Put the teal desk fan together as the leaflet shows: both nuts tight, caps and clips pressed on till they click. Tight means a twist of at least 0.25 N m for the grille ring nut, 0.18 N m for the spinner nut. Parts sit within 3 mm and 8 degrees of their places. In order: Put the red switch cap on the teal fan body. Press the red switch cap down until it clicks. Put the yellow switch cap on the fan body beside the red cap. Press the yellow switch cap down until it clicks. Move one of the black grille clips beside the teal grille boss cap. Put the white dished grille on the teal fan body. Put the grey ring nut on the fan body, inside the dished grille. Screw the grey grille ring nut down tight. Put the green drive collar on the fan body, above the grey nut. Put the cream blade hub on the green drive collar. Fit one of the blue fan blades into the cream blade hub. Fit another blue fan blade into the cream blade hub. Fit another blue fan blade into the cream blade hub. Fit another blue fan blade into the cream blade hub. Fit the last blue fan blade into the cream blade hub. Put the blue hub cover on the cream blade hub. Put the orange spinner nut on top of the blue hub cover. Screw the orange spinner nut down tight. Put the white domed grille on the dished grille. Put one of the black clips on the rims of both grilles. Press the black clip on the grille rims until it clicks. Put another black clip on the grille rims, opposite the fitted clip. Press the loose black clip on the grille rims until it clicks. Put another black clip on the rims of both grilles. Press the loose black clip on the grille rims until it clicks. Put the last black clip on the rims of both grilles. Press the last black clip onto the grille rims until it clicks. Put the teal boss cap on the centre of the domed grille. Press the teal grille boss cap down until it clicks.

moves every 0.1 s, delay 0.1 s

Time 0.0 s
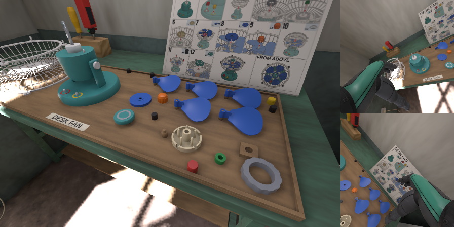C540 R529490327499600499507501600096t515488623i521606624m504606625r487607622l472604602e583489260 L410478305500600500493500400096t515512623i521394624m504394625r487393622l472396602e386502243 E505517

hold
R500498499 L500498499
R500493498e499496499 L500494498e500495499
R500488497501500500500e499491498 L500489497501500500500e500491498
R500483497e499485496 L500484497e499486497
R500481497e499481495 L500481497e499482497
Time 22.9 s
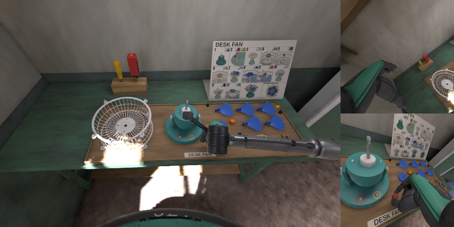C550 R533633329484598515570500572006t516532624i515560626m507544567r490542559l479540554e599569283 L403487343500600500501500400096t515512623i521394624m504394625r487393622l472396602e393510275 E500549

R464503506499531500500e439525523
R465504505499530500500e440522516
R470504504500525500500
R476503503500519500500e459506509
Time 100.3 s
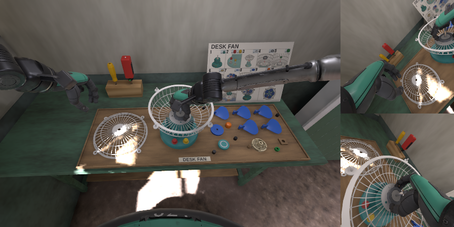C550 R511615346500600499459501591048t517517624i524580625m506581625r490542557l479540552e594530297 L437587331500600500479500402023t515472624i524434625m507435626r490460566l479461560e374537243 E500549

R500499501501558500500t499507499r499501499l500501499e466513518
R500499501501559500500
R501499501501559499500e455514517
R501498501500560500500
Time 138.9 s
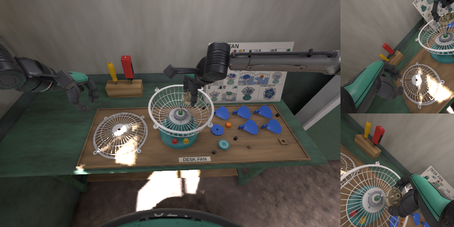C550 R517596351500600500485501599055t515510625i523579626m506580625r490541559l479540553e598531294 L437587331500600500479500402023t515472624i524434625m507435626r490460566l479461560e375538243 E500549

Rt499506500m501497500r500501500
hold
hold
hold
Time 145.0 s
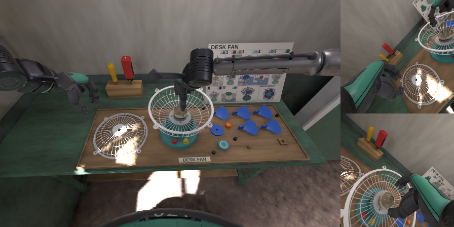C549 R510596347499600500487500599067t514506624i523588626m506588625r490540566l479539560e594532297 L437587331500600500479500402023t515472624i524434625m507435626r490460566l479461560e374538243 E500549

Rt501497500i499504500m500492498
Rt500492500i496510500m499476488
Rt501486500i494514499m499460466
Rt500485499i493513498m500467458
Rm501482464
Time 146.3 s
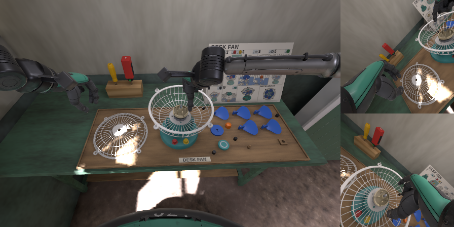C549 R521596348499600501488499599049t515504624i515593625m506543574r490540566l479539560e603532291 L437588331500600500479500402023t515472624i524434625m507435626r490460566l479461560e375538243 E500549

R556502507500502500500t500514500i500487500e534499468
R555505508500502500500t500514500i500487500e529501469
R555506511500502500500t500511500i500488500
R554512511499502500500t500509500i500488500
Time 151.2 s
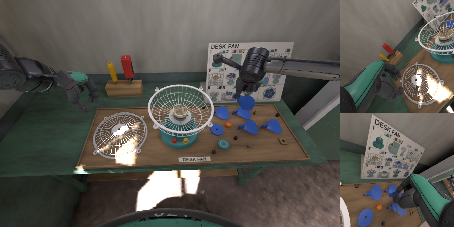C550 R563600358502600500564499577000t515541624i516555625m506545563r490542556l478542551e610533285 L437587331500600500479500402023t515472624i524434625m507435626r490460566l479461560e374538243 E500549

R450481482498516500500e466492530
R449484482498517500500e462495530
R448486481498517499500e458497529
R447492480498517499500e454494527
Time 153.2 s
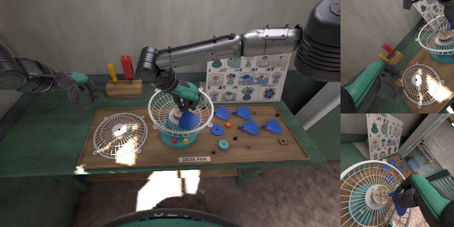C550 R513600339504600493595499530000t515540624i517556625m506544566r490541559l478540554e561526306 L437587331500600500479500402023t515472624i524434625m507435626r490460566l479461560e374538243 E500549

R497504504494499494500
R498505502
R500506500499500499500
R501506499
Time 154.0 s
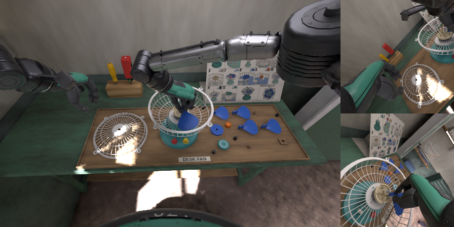C549 R512602340510599487595495531000t515541624i516556625m506544567r490542559l478541554e556528307 L437587331500600500479500402023t515472624i524434625m507435626r490460566l479461560e374538243 E500549

Ri501494498
hold
hold
R500497499497498499500t502504499i501496499
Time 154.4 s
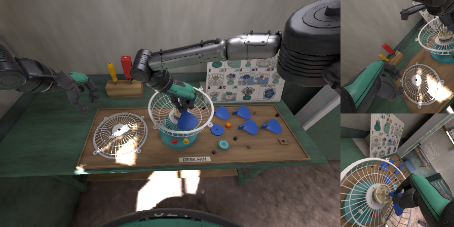C550 R512602340510599487595495531000t515540624i516555625m506544565r490542558l479541553e556528307 L437587331500600500479500402023t515472624i524434625m507435626r490460566l479461560e374538243 E500549

R500495500494497497500m500500501
R500495500492498496500r500499501l500499501e487495500
R500497500490500495500e482494499
R500497500489500494500
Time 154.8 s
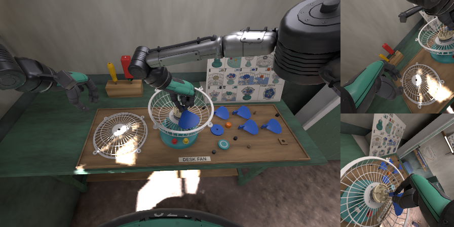C550 R513600339515596477594493534000t515540624i517555625m506544566r490542559l478540554e552527306 L437587331500600500479500402023t515472624i524434625m507435626r490460566l479461560e374537243 E500549

R500496500490500494500
R500499499493500497500
hold
R500500500500500500500
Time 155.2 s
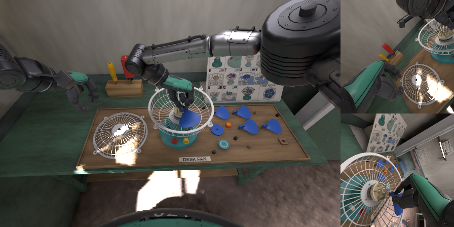C550 R513599339520592467594492534000t515540624i517555625m506544566r490541559l478540554e548528306 L437587331500600500479500402023t515472624i524434625m507435626r490460566l479461560e374537243 E500549

hold
hold
R500502501
R500504502500501501500
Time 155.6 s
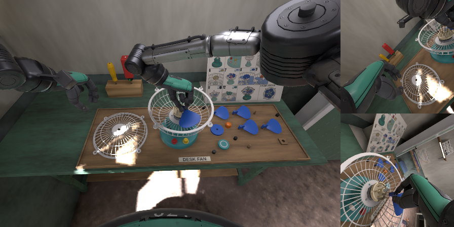C550 R513600339520592468594492534000t515540624i517555625m506544566r490541559l478540554e548528306 L437587331500600500479500402023t515472624i524434625m507435626r490460566l479461560e374537243 E500549

R500505502500501502500
R501504503
R501505502501500501500
R500506501
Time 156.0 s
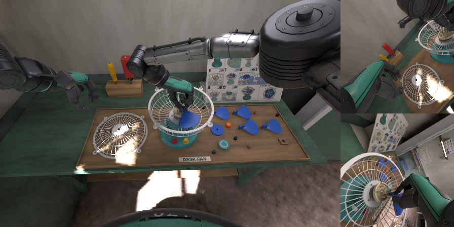C550 R513602340518593468594494534000t515540624i517555625m506544566r490541559l478540554e548529306 L437587331500600500479500402023t515472624i524434625m507435626r490460566l479461560e374537243 E500549

R500506500
R500505500
R500506499
R500506499
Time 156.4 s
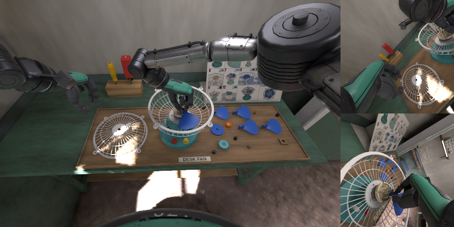C550 R513604340518593468594494534000t515540624i517555625m506544566r490541559l478540554e548531306 L437587331500600500479500402023t515472624i524434625m507435626r490460566l479461560e374537243 E500549

R500506500
R500504500
hold
hold
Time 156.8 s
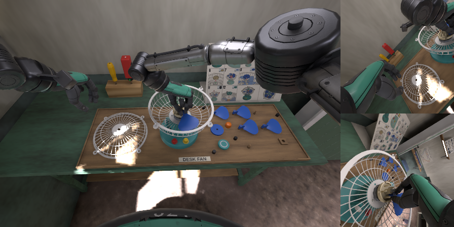C550 R513606340518593468594493534000t515540624i517555625m506544566r490541559l478540554e547532306 L437587331500600500479500402023t515472624i524434625m507435626r490460566l479461560e374537243 E500549

R500500500
hold
Rt500503499i500497499
Rt500501500i500499500
Rt500499500i500501500
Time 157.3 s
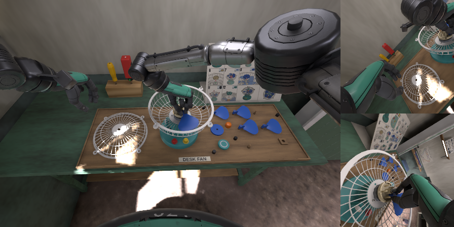C550 R513606340518593468594493534000t515540624i516556626m506544566r490541559l478540554e547532306 L437587331500600500479500402023t515472624i524434625m507435626r490460566l479461560e374537243 E500549

Rt500498500i500502500
Rt501498500i500502500
Rt501497500i500503500
Rt500496500i499505500
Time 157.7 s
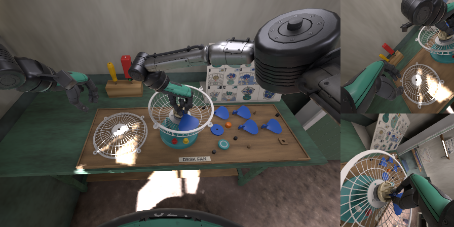C550 R513606340518593468594493534000t515537625i517558626m506544566r490541559l478540554e547532306 L437587331500600500479500402023t515472624i524434625m507435626r490460566l479461560e374537243 E500549

Rt500497500
Ri499504500
hold
Ri500503500
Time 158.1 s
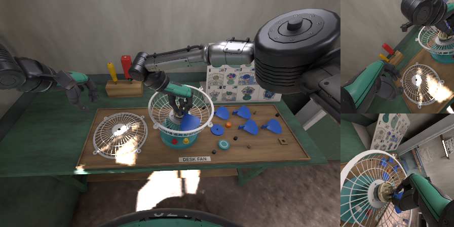C550 R513606340518593468594494534003t515535624i516561625m506544566r490541559l478540554e547532306 L437587331500600500479500402023t515472624i524434625m507435626r490460566l479461560e374537243 E500549

hold
R500495499
R500486499
R502478500t500497500i499502501m500500502r500500502l500500502
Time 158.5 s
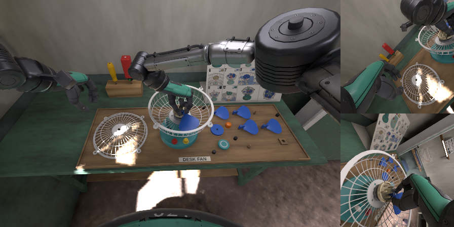C550 R512604340518593468594493534004t515535625i516563625m506544566r490541559l478540554e548531306 L437587331500600500479500402023t515472624i524434625m507435626r490460566l479461560e374537243 E500549

R506477501500498501500i500499500m500498504r500498503e510480499
R515481501501494501500i500499500m500498504r500498503e518475498
R530485502502489502500i500498500m500499504r500499503l500500502e534473497
R544489504503486502500e547476495
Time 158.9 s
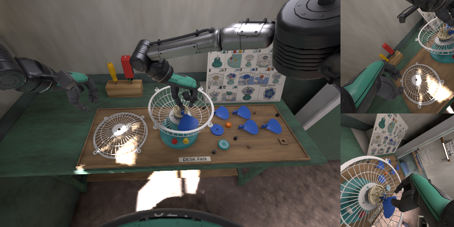C549 R519597341519594471591494541006t515532624i516563625m506542571r490539563l478540556e556522306 L437587331500600500479500402023t515472624i524434625m507435626r490460566l479461560e375537243 E500549

R554495505504484503500r500500502l500500502e557479490
R557498505504482503500m500501502r500500502
R557504504504482504500
R556508505503482504500l501500501
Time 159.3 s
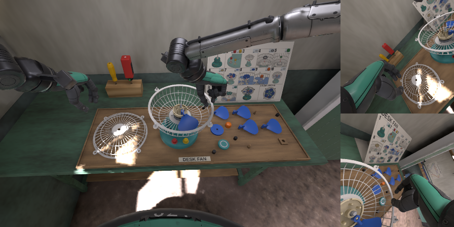C550 R541596343520596482579496562006t515532624i516563626m507543573r490540565l478540558e580515300 L437587331500600500479500402023t515472624i524434625m507435626r490460566l479461560e374537243 E500549

R556513505503482504500m500501501r500501501l501499502
R554517504503482504500l500499501e561515467
R552520504503482505500l500499501e562531461
R552524504503482505500e558537455
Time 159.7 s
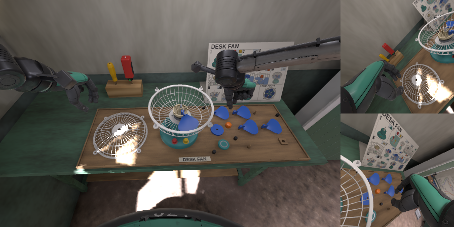C550 R563602346517598490560498580006t515532624i516562626m507544574r490540566l478539559e605521288 L437587331500600500479500402023t515472624i524434625m507435626r490460566l479461560e374537243 E500549

R552527505503482505500e549534452
R551529505502482505500e538528451
R549532505502482505500
R549532505502482505500
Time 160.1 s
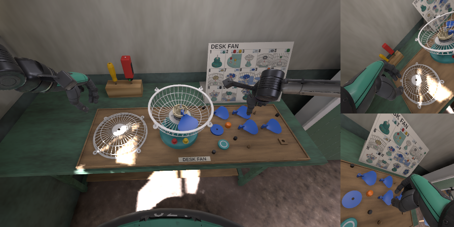C550 R583614348512599496538499592006t515532624i516562626m507544574r490540566l478539560e621533269 L437587331500600500479500402023t515472624i524434625m507435626r490460566l479461560e374537243 E500549

R549534506501482505500
R548535506501482506500
R546534505500482506500e506511483
R543531505500484506500e502512493
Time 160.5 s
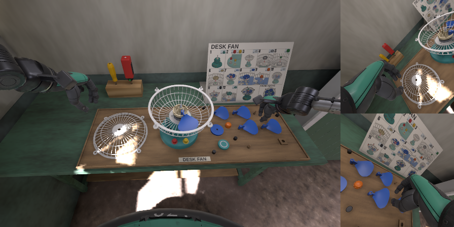C550 R602628351505600499513500599006t515532624i516562626m507544574r490540566l478539560e626537259 L437587331500600500479500402023t515472624i524434625m507435626r490460566l479461560e374537243 E500549

R535524505500488504500
R524514505501492503500
R512506503
hold
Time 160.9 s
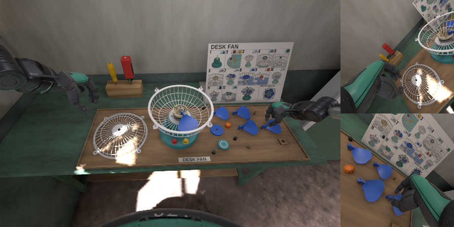C550 R612635352500600500500500600006t515532624i516562626m507544574r490540566l478539560e626539260 L437587331500600500479500402023t515472624i524434625m507435626r490460566l479461560e374538243 E500549

hold
R500500500500500500500
hold
hold
R499507500
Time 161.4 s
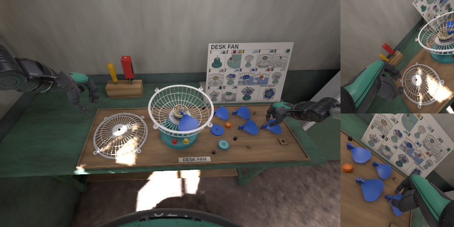C549 R613635352500600500500500600006t515532624i516562626m507544574r490540566l478539560e626539260 L437587331500600500479500402023t515472624i524434625m507435626r490460566l479461560e374538243 E500549

R499513499t500503500i500496500
R499516499t500505500i500494500
R499514500t500505500i501494500
Rt500505500i501494500
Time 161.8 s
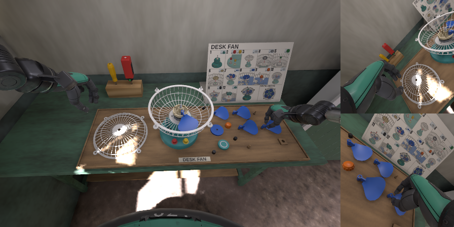C549 R612640352500600500500500600001t515535625i516558626m507544574r490540566l478539560e625541262 L437587331500600500479500402023t515472624i524434625m507435626r490460566l479461560e374538243 E500549

R500503500t500505500i501494500
Rt500505500i500499499
Rt500502499i500496498
Rt500505498i501492497m500500499r500500499l500500499
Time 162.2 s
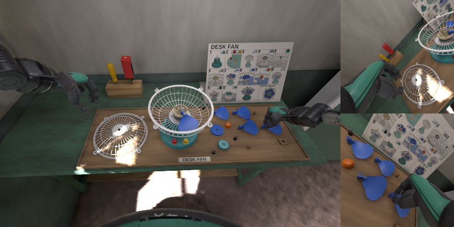C549 R612642352500600500500500600000t515539625i516556626m507544574r490540566l478539560e624542263 L437587331500600500479500402023t515472624i524434625m507435626r490460566l479461560e374538243 E500549

Rt501509496i502487496m500500497r500500497l501500497
R500498500
R499489500t501507498i502490497m500500497r500500497l501501497
R497478500t500504499i501494498m500500497r500500497l501500497
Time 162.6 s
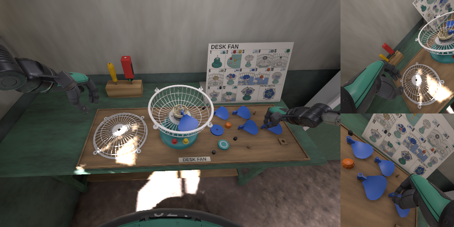C550 R612641352500600500500500600000t515539624i516554626m507544571r490540563l479539557e625541262 L437587331500600500479500402023t515472624i524434625m507435626r490460566l479461560e374538243 E500549

R488468499t500505499i501493498m500500497
R478463498i500494498m500500497r500500497l500501498
R467463498500500499500t501507498i501494498m500500497r499501498
R460465498t501508497i501493497
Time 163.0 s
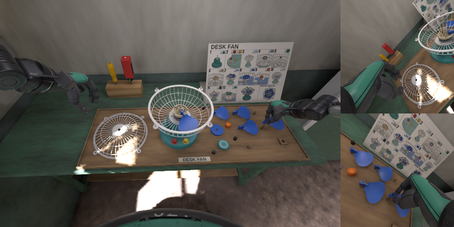C549 R606628352500600500500500600000t515538625i516554626m507544568r490540560l479540554e627538257 L437587331500600500479500402023t515472624i524434625m507435626r490460566l479461560e374538243 E500549

R455467499500499499500t501509497i501492497m500501498r500501498l500501499
R454468498t501509497i502490497m500501498r500501498l500501498
R453469498t501510496i502489496m500501498r500501498e497491511
R453471497500500499500t501511496i502488496m500500498r500501498
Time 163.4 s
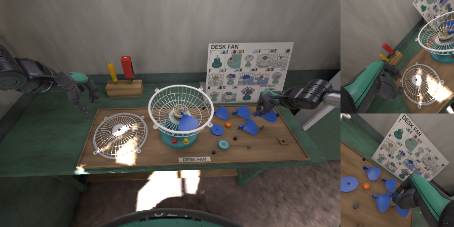C550 R588615351502600500499500600000t515539624i516554626m507545565r490542558l478541552e627536258 L437587331500600500479500402023t515472624i524434625m507435626r490460566l479461560e374538243 E500549

R452472498l500500499
R452473498m500500499r500501499
R451474498
R450476498500499499500
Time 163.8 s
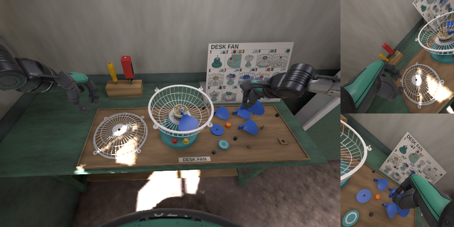C549 R569604350503600501500499600000t515539624i516553626m507545563r490543556l478541551e623533266 L437587331500600500479500402023t515472624i524434625m507435626r490460566l479461560e374538243 E500549

R449478497e483488532
R448480497e478488534
R447484497e474489535
R446489497499500499500e471491536
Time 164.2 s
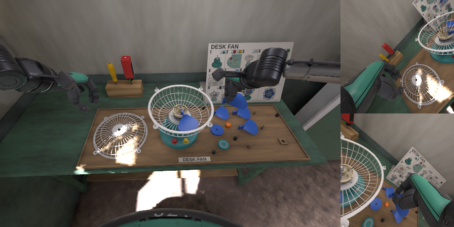C549 R548595348504600501499499600000t515539624i516553626m507545563r490543556l478541551e615528279 L437587331500600500479500402023t515472624i524434625m507435626r490460566l479461560e374538243 E500549

R445494497e465491537
R447499498
R455505498t502508497i501493497
R465511498501499500500t502509497i501491497
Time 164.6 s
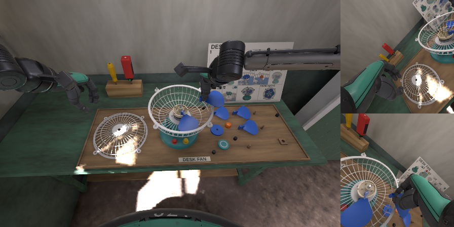C550 R526593347505600500499500600000t515539624i516553626m507545563r490543556l478541551e600526293 L437587331500600500479500402023t515472624i524434625m507435626r490460566l479461560e374538243 E500549

R480515499501499500500t502508497i501492497
R493517499t502505499i501495499m500500501l500500501
R500512499i501495498m500499502r500499502
Rt501505499m500499503l501499502
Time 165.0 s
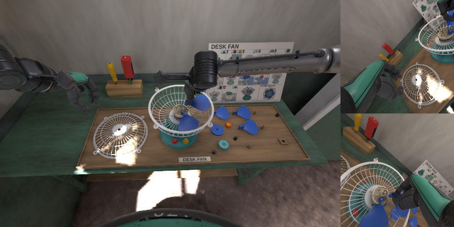C550 R519599347505600500498500600000t515539624i516554626m507545564r490543556l478541552e596530296 L437587331500600500479500402023t515472624i524434625m507435626r490460566l479461560e374538243 E500549

R500500500
hold
hold
R499502500502499500500
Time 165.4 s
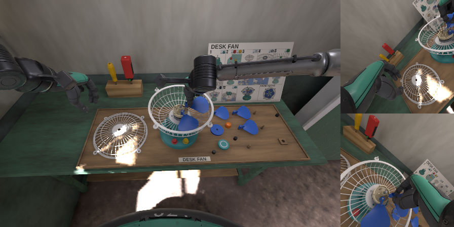C550 R519600347505600500498500600000t515539624i516554626m507544566r490542558l479540553e596530296 L437587331500600500479500402023t515472624i524434625m507435626r490460566l479461560e374538243 E500549

R499504499505499500500
R498506498506498500500
R499506499505498500500e500501500
R499506499
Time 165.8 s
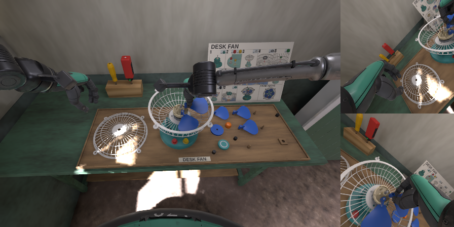C550 R518602347505600507496494600000t515539624i516554626m507544566r490542558l479540553e596531296 L437587331500600500479500402023t515472624i524434625m507435626r490460566l479461560e374537243 E500549

R500505500
R500506500
R500506500
R500506500
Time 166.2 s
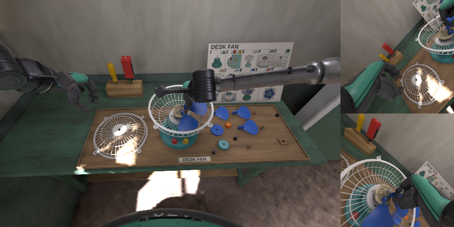C549 R518604347505600508495492600000t515539624i516554626m507544566r490542558l479540553e595532296 L437587331500600500479500402023t515472624i524434625m507435626r490460566l479461560e374538243 E500549

R500505500
R500505500
hold
R500502500
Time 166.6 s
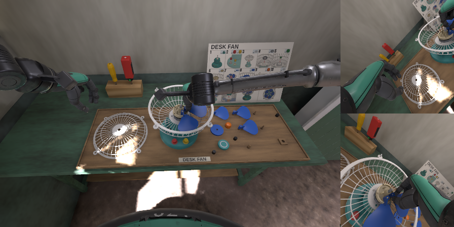C549 R518607347505600508495492600000t515539624i516554626m507544566r490542558l479540553e595533297 L437587331500600500479500402023t515472624i524434625m507435626r490460566l479461560e374538243 E500549

hold
hold
R500499496500518500500
R499499492500535500500e471506516
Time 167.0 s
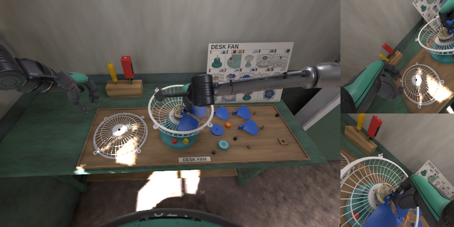C549 R518607347505600508497492600000t515539624i516554626m507544566r490542558l479540553e593534298 L437587331500600500479500402023t515472624i524434625m507435626r490460566l479461560e374538243 E500549

R496499490501544500500t502506498r500500501l500500501e461510519
R495500490501544500500t502507498i501493498e459513517
R494499491500545500500t502508497i501492497m500500499r500500499l500501499e456512515
R493500492499545499500t502509497i502490497m500501498r499501498e454504513
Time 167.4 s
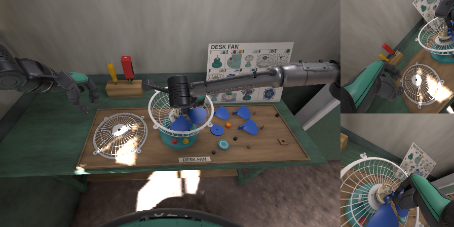C550 R517607342508600504554492584000t516539624i516554626m507544566r490542559l478540554e578538304 L437587331500600500479500402023t515472624i524434625m507435626r490460566l479461560e375538243 E500549

R492499493499545499500t502510496i502489496l500501498e454494510
R492499494500542499500t502511496i502488496m500501498r500501498e456490507
R494499496500527499500l500500499e473492503
R498499498500511500500e489496501
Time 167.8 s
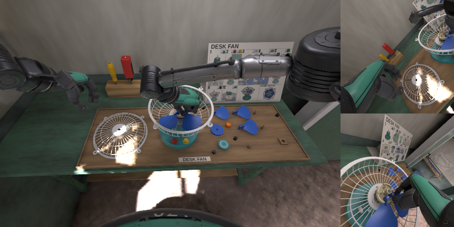C550 R514607340509600498592492539000t516539624i517553626m507545564r490543557l478542552e562536307 L437587331500600500479500402023t515472624i524434625m507435626r490460566l479461560e374537243 E500549

Rm500500499
Rt501508498i501492497
Rt501505499i501495499m500499501
Rt501507498i501494498r500500501l501500501
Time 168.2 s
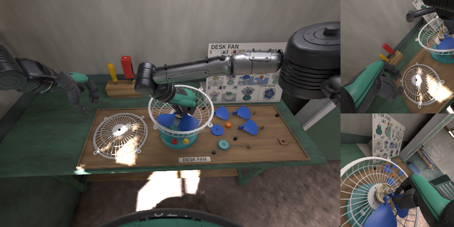C550 R513607339509600498593492535000t516539624i517553626m507545563r490543556l478541551e561535307 L437587331500600500479500402023t515472624i524434625m507435626r490460566l479461560e374538243 E500549

Rt501505498i501495498
Rt500501499i500498499m500501499r499500500l500500501
Rt500499500i499500500r500500499l499500499
Rt500498500i500501500
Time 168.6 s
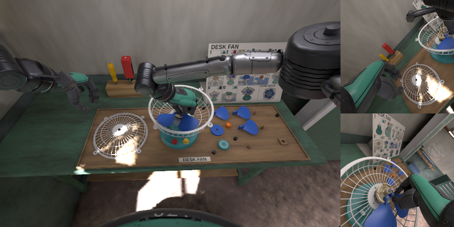C550 R514607339509600498593492535000t516538624i517554626m507545564r490543557l478541552e561535307 L437587331500600500479500402023t515472624i524434625m507435626r490460566l479461560e375538243 E500549

Rt500498500i500502500
Rt500498500i500503500
R500499500t500495500i499508500m500500502r500499502l501500501
Rt499497500i498508499m500499505r500500504l501500503
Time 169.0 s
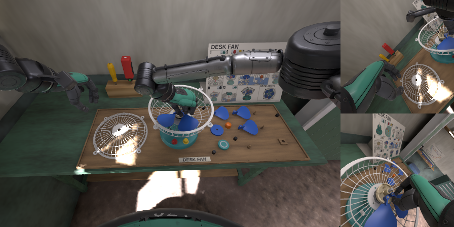C550 R514607339509600498593492535000t516536624i517555626m507545563r490543556l477541551e561535307 L437587331500600500479500402023t515472624i524434625m507435626r490460566l479461560e374538243 E500549

Ri498508499m500498507r500499504l501499503
Rm500499504r500497504l501498505
Ri500502500m500500502r500498505l500499503
Ri500498501m500500502r500499505l500500503
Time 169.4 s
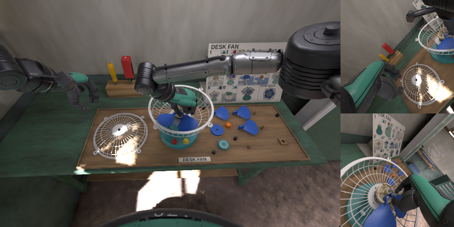C549 R514607340509600498593492535006t515533624i515563625m507544569r490540561l479540556e561535307 L437587331500600500479500402023t515472624i524434625m507435626r490460566l479461560e374538243 E500549

R500498500l500500502
R500489500m499500502e499488500
R501480500t500498500i500500499m499500502l500500501e501478499
R504477501500498500500i500501500m500500502l500500501
